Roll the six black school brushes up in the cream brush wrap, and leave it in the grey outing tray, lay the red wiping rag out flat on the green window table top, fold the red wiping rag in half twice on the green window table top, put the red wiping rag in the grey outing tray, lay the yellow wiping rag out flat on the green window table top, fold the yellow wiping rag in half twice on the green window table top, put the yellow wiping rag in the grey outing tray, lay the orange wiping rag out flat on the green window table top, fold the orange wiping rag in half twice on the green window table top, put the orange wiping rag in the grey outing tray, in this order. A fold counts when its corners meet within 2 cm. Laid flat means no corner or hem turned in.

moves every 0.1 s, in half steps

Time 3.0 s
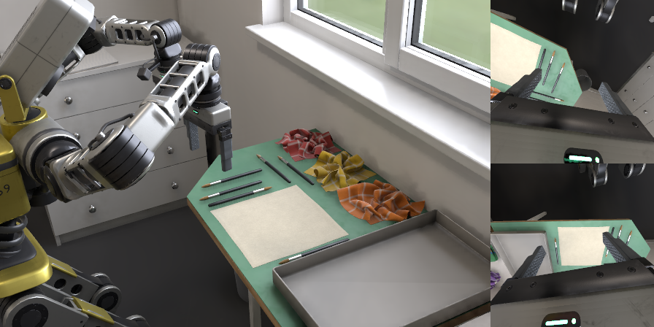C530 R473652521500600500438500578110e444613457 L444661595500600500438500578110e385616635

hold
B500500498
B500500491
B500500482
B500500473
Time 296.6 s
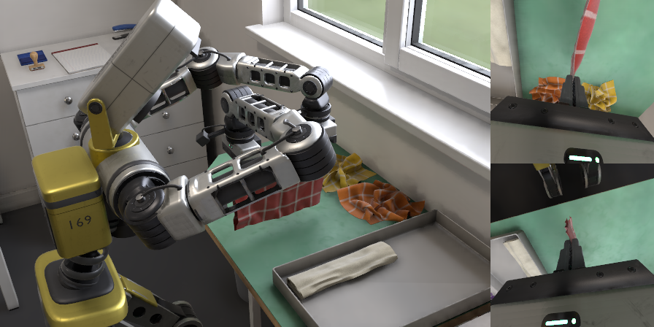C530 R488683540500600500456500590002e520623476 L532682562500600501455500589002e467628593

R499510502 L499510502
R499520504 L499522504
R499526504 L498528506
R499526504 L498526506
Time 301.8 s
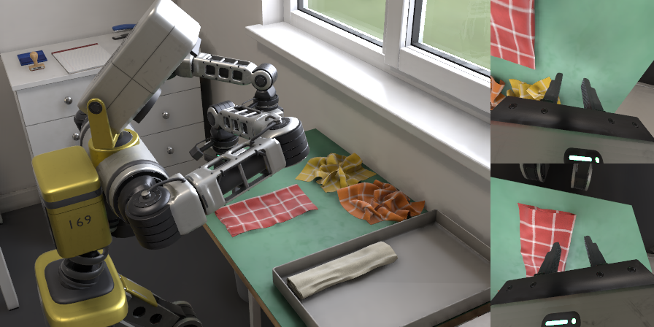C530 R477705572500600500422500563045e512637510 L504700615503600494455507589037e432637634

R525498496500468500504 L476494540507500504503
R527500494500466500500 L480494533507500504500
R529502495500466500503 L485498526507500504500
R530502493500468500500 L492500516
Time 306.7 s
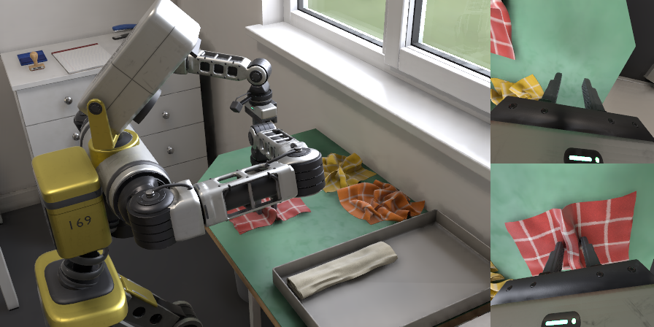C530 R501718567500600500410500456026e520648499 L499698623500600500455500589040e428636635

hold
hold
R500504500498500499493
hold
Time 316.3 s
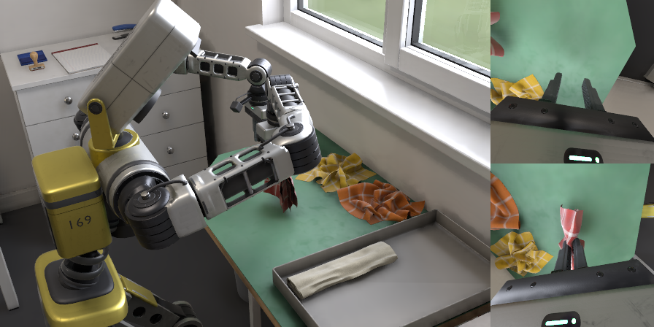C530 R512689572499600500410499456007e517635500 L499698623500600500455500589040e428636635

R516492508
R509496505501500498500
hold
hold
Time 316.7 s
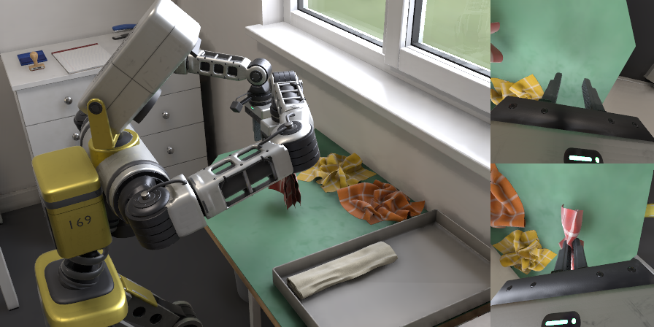C530 R514688573500600500410500456007e516635501 L499698623500600500455500589040e428636635

R500500500
hold
hold
hold
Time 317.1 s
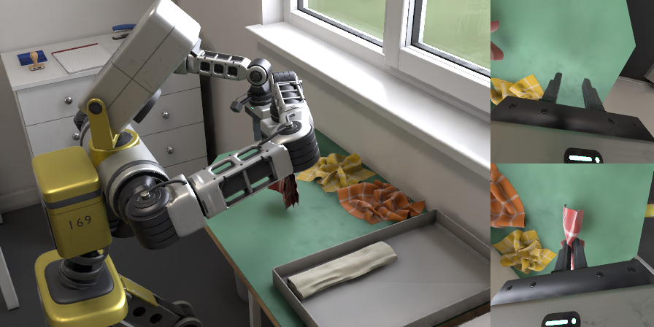C530 R514688573500600500410500456007e516635501 L499698623500600500455500589040e428636635

hold
hold
hold
hold
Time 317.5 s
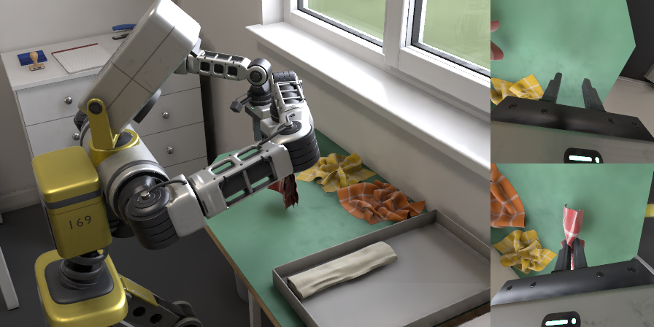C530 R514688573500600500410500456007e516635501 L499698623500600500455500589040e428636635

R498510499
R494522498
R493528496
R493524496
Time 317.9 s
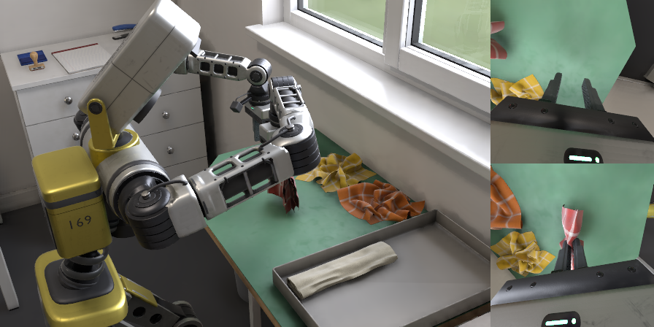C530 R513691573500600500410500456007e517637501 L499698623500600500455500589040e428636635

R487520494
R478518490
R475516487
R475516487501500496500
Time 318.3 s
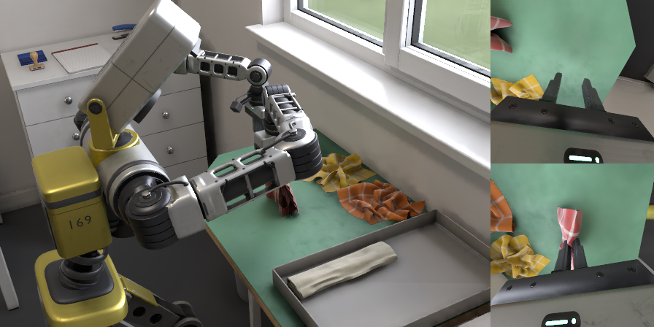C530 R509695571500600500410500456007e518638499 L499698623500600500455500589040e428636635

R475518487504500493500
R477518488505500491500e504492489
R477518488505500491500
R476518490506500489500
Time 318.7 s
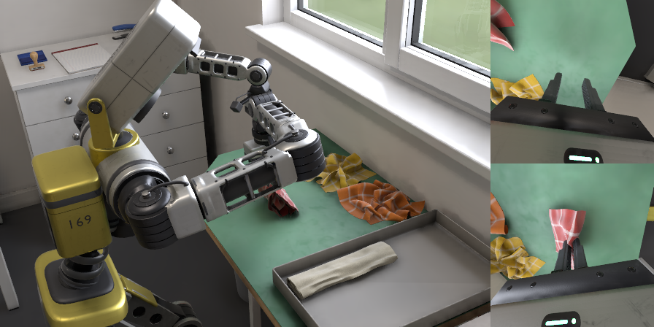C530 R504699568507600503411507456007e519637497 L499698623500600500455500589040e428636635

R474520489506500489500
R477518488504500489500
R477518488504500489500
R476520490506500489500
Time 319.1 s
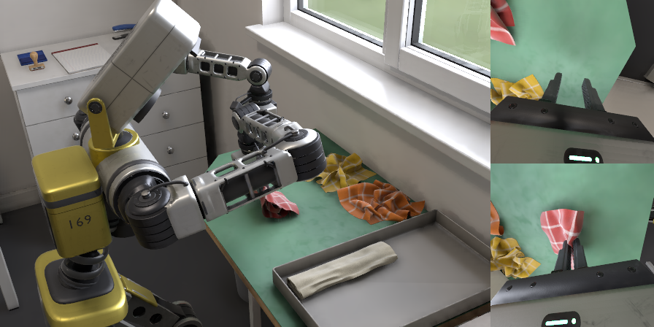C530 R499703566515599507412517456007e519637497 L499698623500600500455500589040e428636635

R476520490506500489500
R477520488506500489500
R479520488506500489500
R478520490506500489500
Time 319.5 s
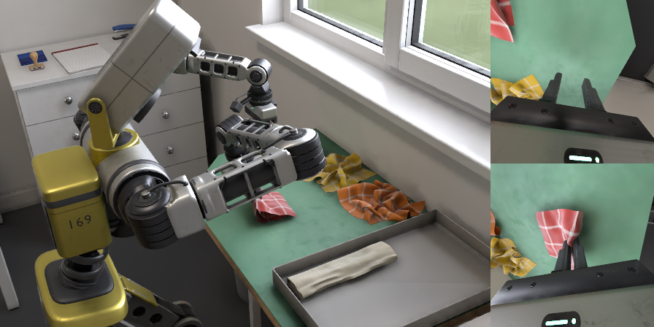C530 R494708564523597512413526457007e519637498 L499698623500600500455500589040e428636635

R476520490504500489500
R477520488504500489500
R479522488506500489500e489498520
R479522488506500489500
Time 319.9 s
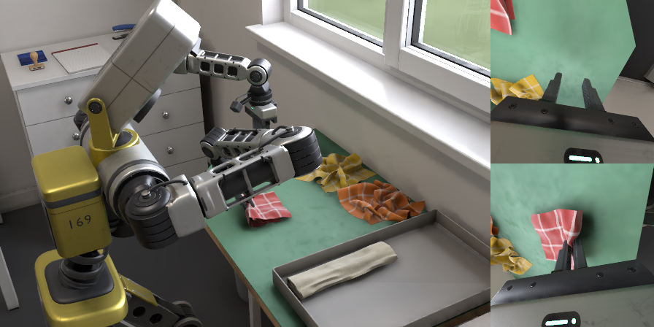C530 R489712561531594515416535459007e517637501 L499698623500600500455500589040e428636635

R478520490506500489500
R478518490506500489500
R487512494
R494506498501500498500
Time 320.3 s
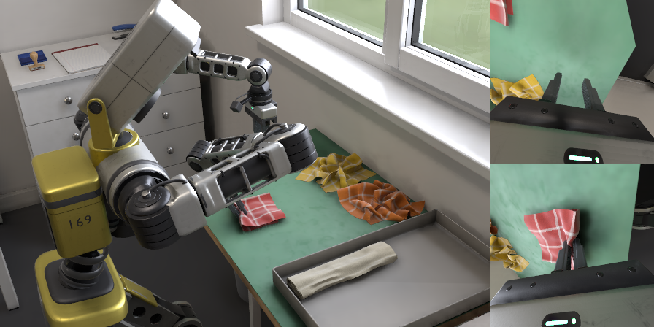C530 R485716559538591519419542460007e515638505 L499698623500600500455500589040e428636635

hold
R500500500
hold
R502496501
R504486501501500498500
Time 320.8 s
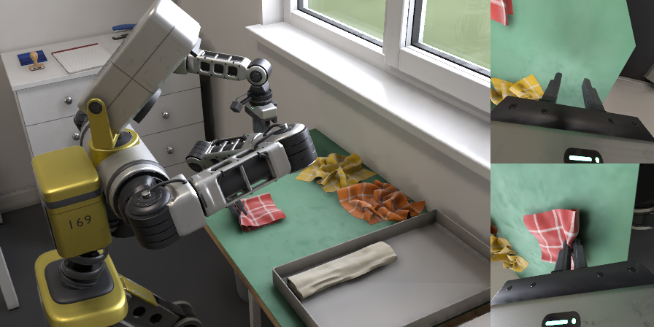C530 R485716559538591519419542460007e515638505 L499698623500600500455500589040e428636635

R506474502501500496500
R509468503502500494500
R515464505
R519460506501500496500
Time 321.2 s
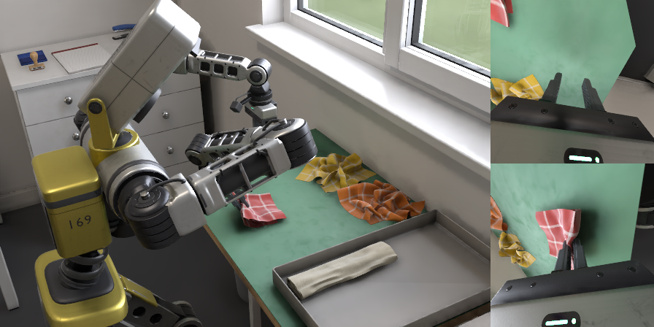C530 R487709560540589520420545460007e515634504 L499698623500600500455500589040e428636635

R522456510501500496500
R527456513501500496500
R533456515503500497500
R538460517504500495500
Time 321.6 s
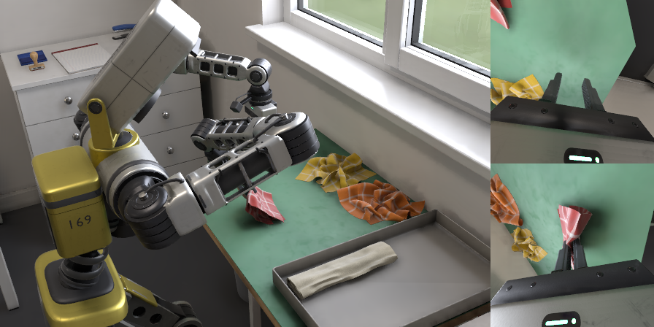C530 R493700563542588521421547461007e516630500 L499698623500600500455500589040e428636635

R542460521502500494500
R545464522501500496500
R547466522501500496500e501484485
R549470523501500496500e499486489
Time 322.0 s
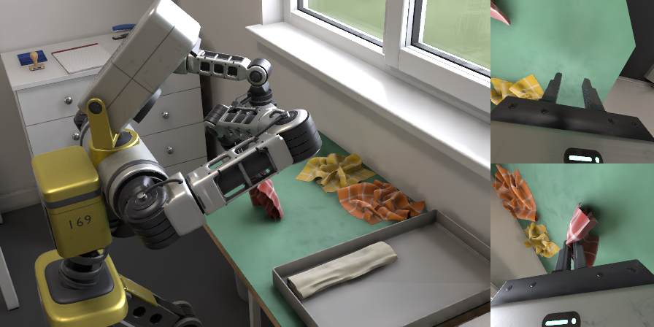C530 R503692567545586522423550462007e516627497 L499698623500600500455500589040e428636635

R549476523502500494500e501492492
R551482524504500495500e502498494
R549484523
R547490522501500496500
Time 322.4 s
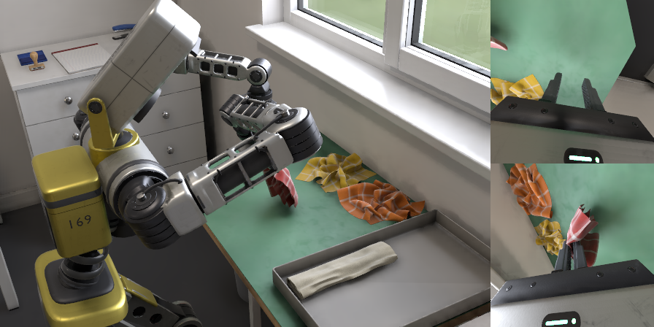C530 R513688572548585523424553463007e516626495 L499698623500600500455500589040e428636635

R543496521502500494500
R538500519
R532500517503500497500
R529502514503500497500
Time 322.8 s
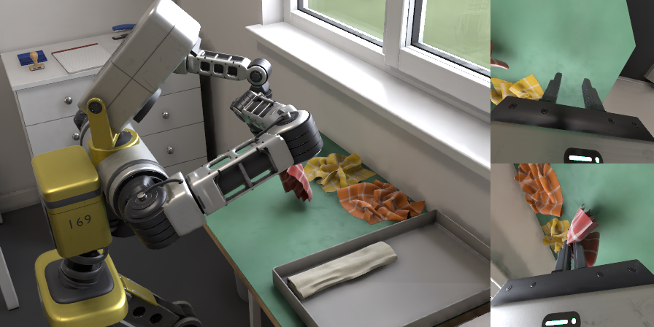C530 R521687576550583524425556463006e517627496 L499698623500600500455500589040e428636635

R522504510502500494500
R509508505503500492500
R497512501504500493500
R492514497504500493500
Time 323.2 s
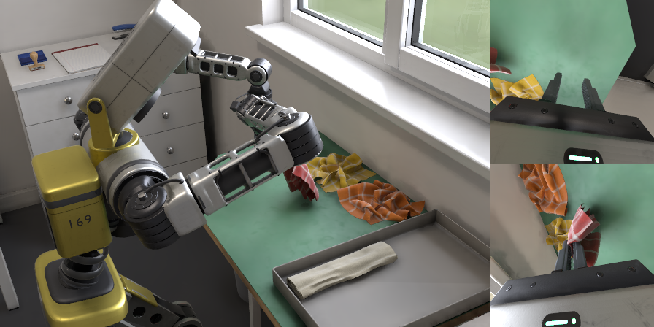C530 R524689578554580526428560465006e517629497 L499698623500600500455500589040e428636635

R493516496504500493500
R489518494503500492500
R487518494503500492500
R486518493504500493500e496498507
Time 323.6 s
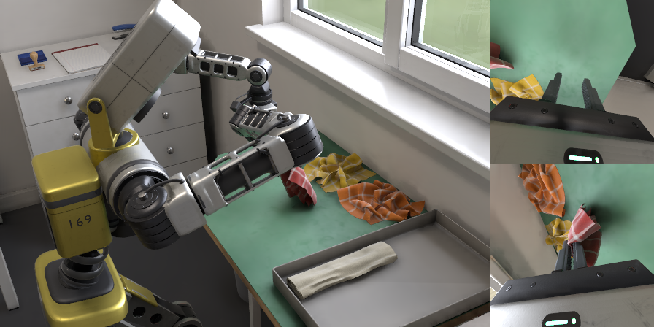C530 R522693577558577528431564466006e517630497 L499698623500600500455500589040e428636635

R486518493504500493500
R484518492503500491500
R482520492503500492500
R479520488503500492500
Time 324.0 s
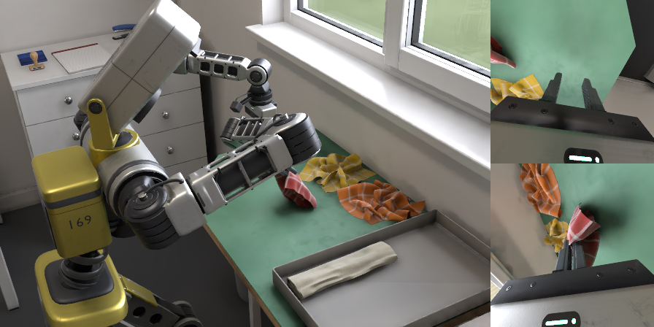C530 R518697575562572530435569468005e516630499 L499698623500600500455500589040e428636635

R479520488504500493500
R478520490504500493500
R478520490503500492495
R477518488503500492500
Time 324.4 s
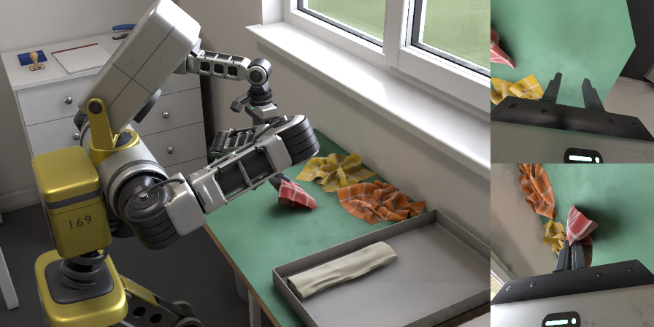C530 R514701573566568533439574470004e515632502 L499698623500600500455500589040e428636635

R477518488503500492500
R479518488504500493500
R478518490504500493500
R478518490503500492500
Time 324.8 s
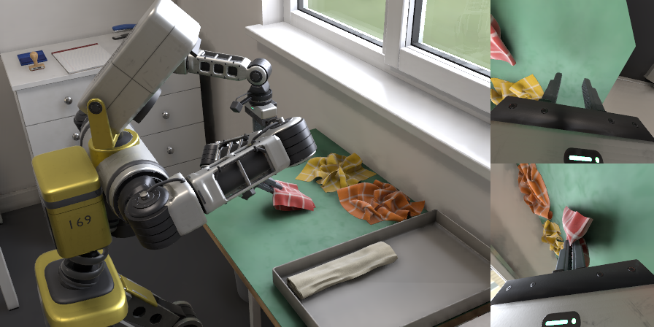C530 R509705570569563535443578472004e514635505 L499698623500600500455500589040e428636635

R478518490503500492500
R480516491503500491500
R482514490503500491500
R484514490504500493500
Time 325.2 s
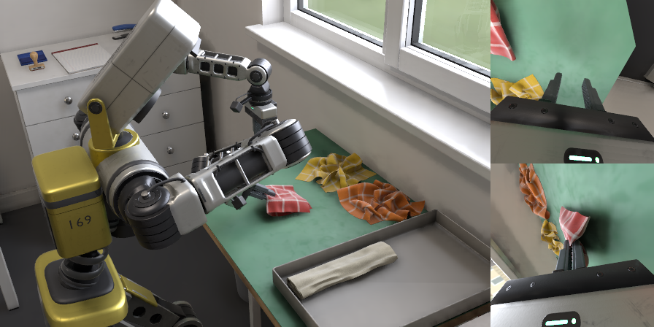C530 R505708568573558536448582474004e512638510 L499698623500600500455500589040e428636635

R484512492504500493500
R486512493504500493500e487508521
R485510495504500493500
R489508494503500492500
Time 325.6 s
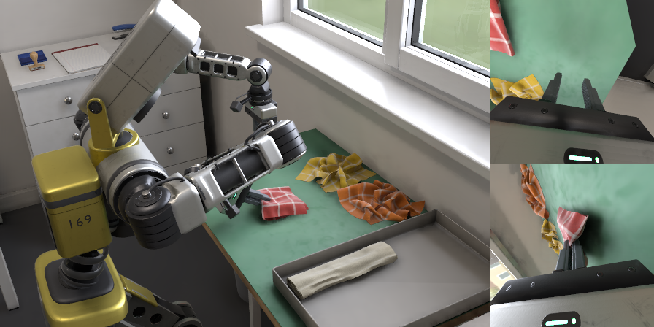C530 R501710567576553538453585477004e510640514 L499698623500600500455500589040e428636635

R491506495503500492500
hold
hold
hold
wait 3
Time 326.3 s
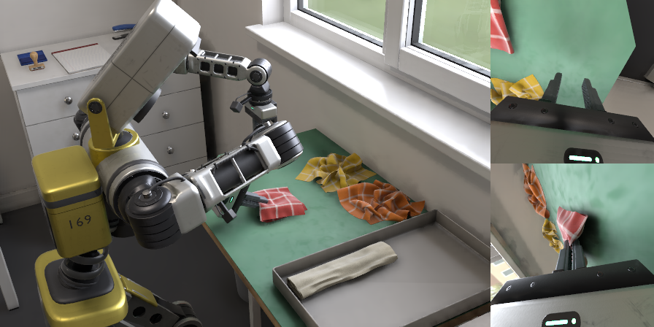C530 R500711566578550539455587478004e508642516 L499698623500600500455500589040e428636635

hold
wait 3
R498504499494502513510
R496508499487502525518
R494508498486500529500
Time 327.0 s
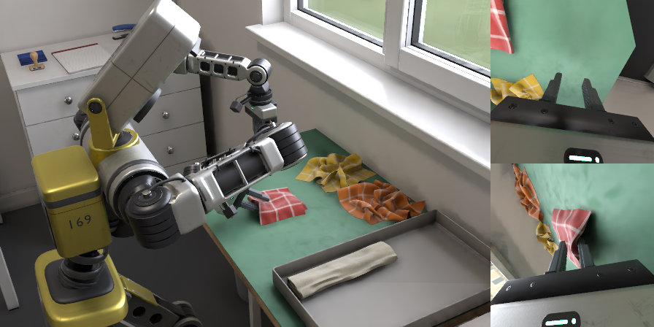C530 R500712566572561534445579473022e510641513 L499698623500600500455500589040e428636635

R491506495486498529510
R491506495486500529500
R491506495485500531510
R489504496485500531500
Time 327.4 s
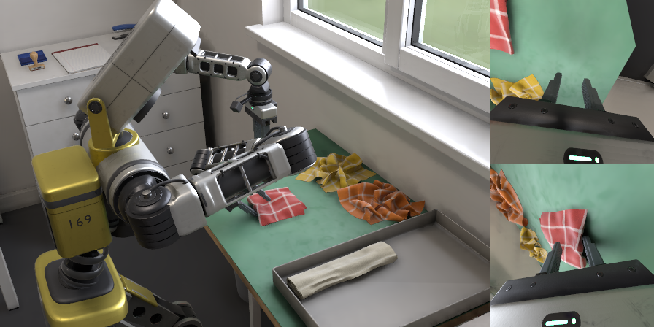C530 R498713565556578527430562465042e515640506 L499698623500600500455500589040e428636635

R489502494487500527500
R492502497492500516500
R498500499497500508500
R498494499497500509500e503490491
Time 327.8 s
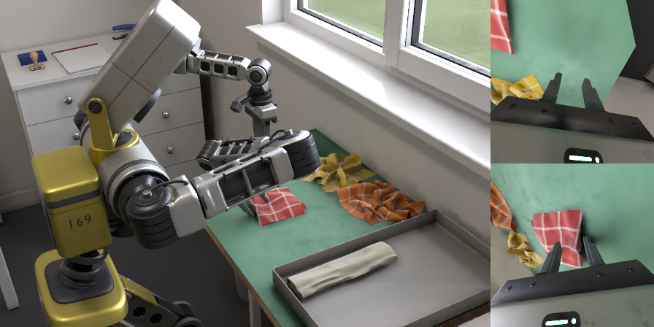C530 R496714564547585523423552462042e517641503 L499698623500600500455500589040e428636635

R499484497494500513500
R499476497492500516500
R501472498492500516497
R508470496492500516500
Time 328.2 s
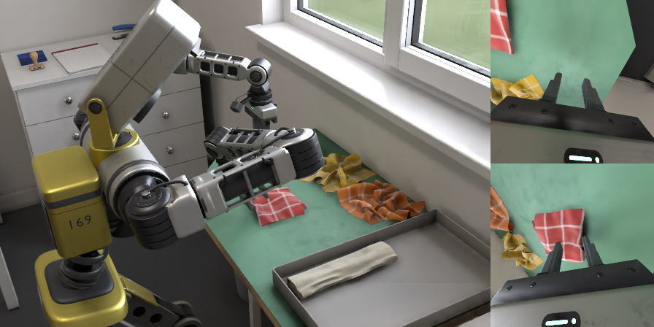C530 R496708564536591518418541460039e518638499 L499698623500600500455500589040e428636635

R515470494492500516500
R527476494492500518500
R533482496492500518500
R537488498492500516500
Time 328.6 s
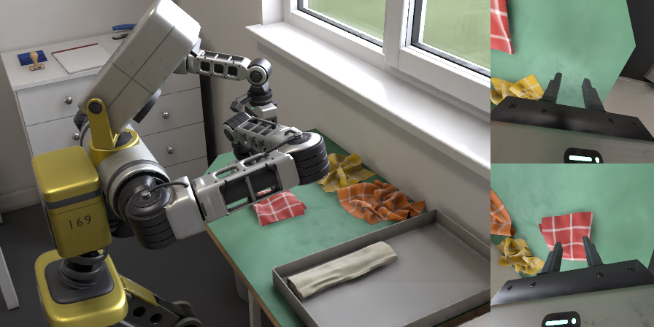C530 R502704563524596512414527458039e520637493 L499698623500600500455500589040e428636635

R539494498492500516497
R539498496490500516497
R537502498490500516500
R534502499492500516500
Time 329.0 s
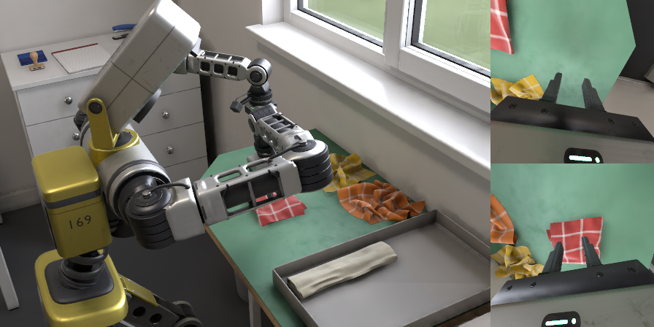C530 R510703562512599506411513456036e522639490 L499698623500600500455500589040e428636635

R530504500492500516500
R525504500492500516500
R519502500493500514500
R511502499495500509500
